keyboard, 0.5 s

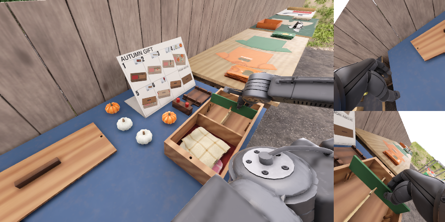R 302 374 433, 3 99 13, 52 -13 84, 0, tips 13 35 103, 18 47 104, 3 47 104, -10 45 103, -23 46 92. L -499 296 -201, 0 100 0, 89 0 -45, 44, tips 13 -11 105, 17 -67 105, 3 -68 105, -11 -68 102, -24 -70 92. Base. Head -40 43. Camera 488, 0 68 73, 100 0 0

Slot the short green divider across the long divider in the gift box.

R> f11
